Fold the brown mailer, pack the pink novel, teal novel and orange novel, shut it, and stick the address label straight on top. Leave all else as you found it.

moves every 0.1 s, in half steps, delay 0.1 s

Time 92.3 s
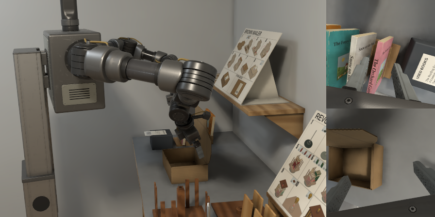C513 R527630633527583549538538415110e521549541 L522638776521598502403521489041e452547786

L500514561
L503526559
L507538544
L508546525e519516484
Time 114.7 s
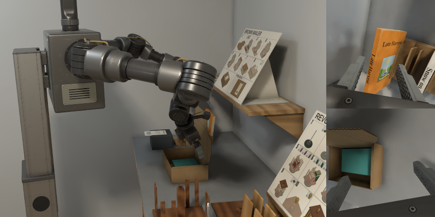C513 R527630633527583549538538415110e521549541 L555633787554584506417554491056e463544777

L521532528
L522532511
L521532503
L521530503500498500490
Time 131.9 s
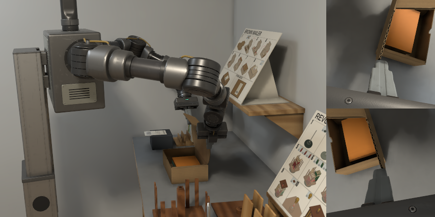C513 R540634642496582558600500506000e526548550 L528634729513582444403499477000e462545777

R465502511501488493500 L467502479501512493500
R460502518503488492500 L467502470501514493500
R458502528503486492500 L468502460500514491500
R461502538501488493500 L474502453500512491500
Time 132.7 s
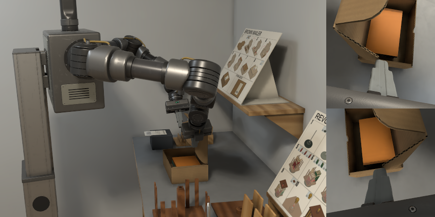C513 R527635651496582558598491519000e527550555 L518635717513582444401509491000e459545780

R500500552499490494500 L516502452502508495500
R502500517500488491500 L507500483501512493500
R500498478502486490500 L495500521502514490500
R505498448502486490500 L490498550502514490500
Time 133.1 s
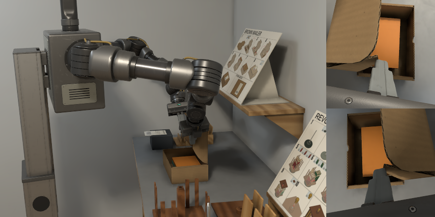C513 R526635660496582557596487526000e530551564 L520635708512582444401513498000e464546776

R512498440502486490520e487486448 L496498558502514490520
R530498440500488491500e487484453 L512496563502512490500
R546496450501488493540e490480463 L531496561503512492540
R565490478501484497540 L558490542501514497540
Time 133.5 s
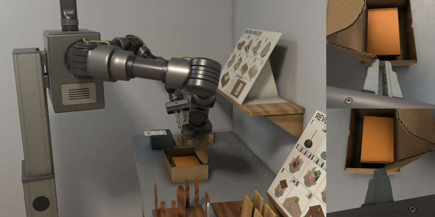C513 R529634649496582557592480535000e527549554 L519635719512582444402520507016e460544780

R572486506501482502540 L573486515501518502538
R555488515499488503539 L555486499
L525494496
R501496502 L502498499500502500500
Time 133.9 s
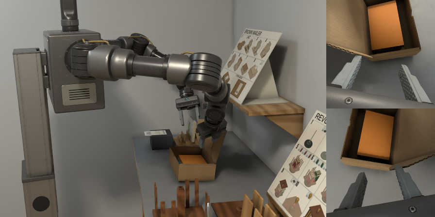C513 R542632648490581557588480544058e528545556 L531632724507582443404520517068e468542772

hold
hold
hold
R503502501 L502502499
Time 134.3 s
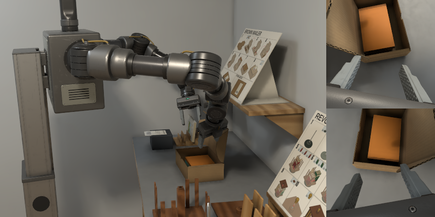C513 R541632648490582557587480544067e528545557 L531632724507582443404521518068e469542771

hold
L500502500
hold
L502502499
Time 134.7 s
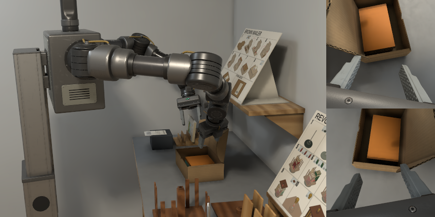C513 R542632648490582557587480544068e528545557 L531632724507582443404521518068e469542771

L502502499
hold
hold
hold
R480504497 L480502497
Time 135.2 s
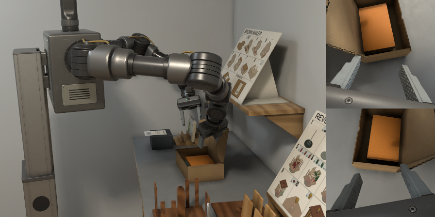C513 R542632648490582557587480544068e528545557 L531632724507582443404521518068e469543771

R460508496 L459508490
R439524500500498500500 L439524477500498500500
R427542510 L431542461
R430564522499496503500 L438562449499498503500
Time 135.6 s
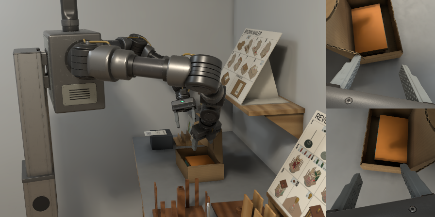C513 R531637648490582557587480545068e528549555 L521637720507582443404521517068e464545776

R443576534 L452574441499498503500
R456582536501496502500 L464580442499498503500
R456586536 L466584441
R464586534500498500500 L474586448500498500500
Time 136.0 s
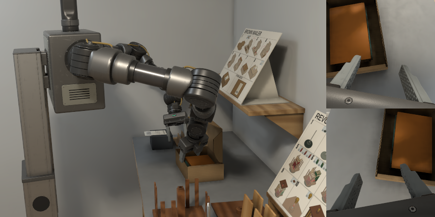C513 R522651654487582556586481547068e528558561 L513651709506582443403519516068e464553775

R469584532e491558549 L479586455
R473562523 L482564469
R474536511 L479538481
R471514501500502500500 L471514492500502500500
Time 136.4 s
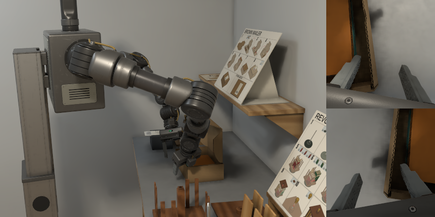C513 R516665660487582556586481548068e526570570 L509666701507582443403519515068e465566769

R465504498500504500500 L462502497
R462498497 L459498499500504500500
R462498497500502500500 L457500499500504500500
R463500499500502500500 L456500498500504500500e489494514
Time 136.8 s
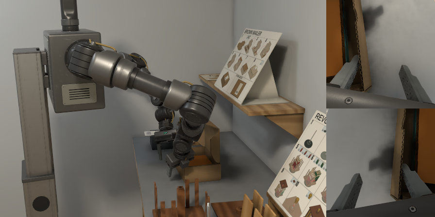C513 R509666660488582556587481546068e525573570 L501667700506582443403519517069e463567771

R463500499500504500500 L457500499500504500500
R463500499500504500500 L465500498500504500500
R465500498 L477500498
R470500498500502500500 L487500497
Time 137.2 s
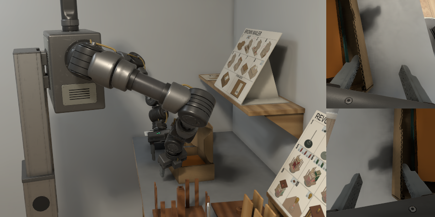C513 R502666659490582557588481544068e524575568 L494667700505582443404519520068e460566774

R478498496 L496496502
R495484491 L505484511
R512468480 L514468522
R521444467 L515444537
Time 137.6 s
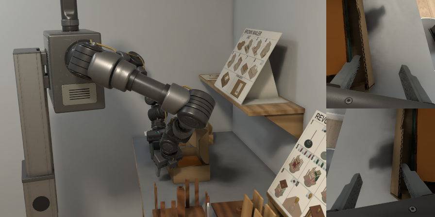C513 R499664658490582557588481543068e523576567 L494665701504582443404519520068e459566775

R524428454 L511428548
R531422446 L518422561
R541428443e501426436 L526428563
R551434442 L535432568
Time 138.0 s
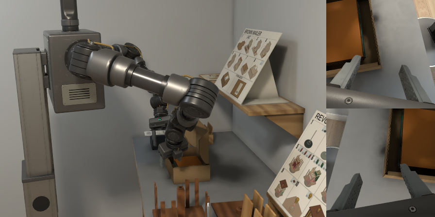C513 R505649647490582557588481543068e525561554 L498649713505582443404519520068e455552783

R557438444 L541438567
R567444455 L555444559
R577450470 L569450548
R588460491 L584460529
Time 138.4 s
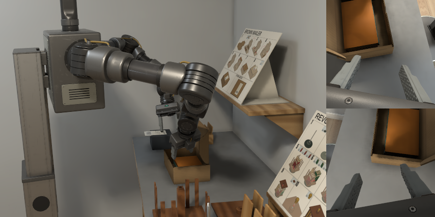C513 R517638638490582557588481543068e523552545 L506638724505582443404519520068e454545784

R595470510 L594470513
R593480529e524478546 L597482493
R591486541e526482559 L596486482
R573490541 L579492478
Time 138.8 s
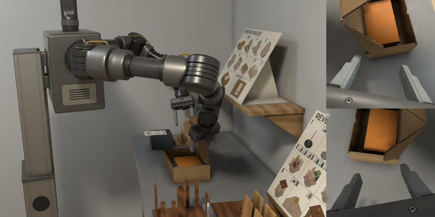C513 R537632642490582557588481543068e526545551 L527633726504582443404519520068e467542773

R550494533 L557494480500500500500
R523498518 L528500488
hold
hold
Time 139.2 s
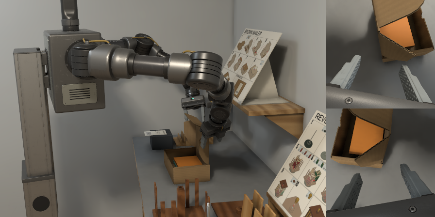C513 R544632647489582557588481543068e528544557 L535632723504582442404518520068e473543766

hold
hold
R502500499
hold
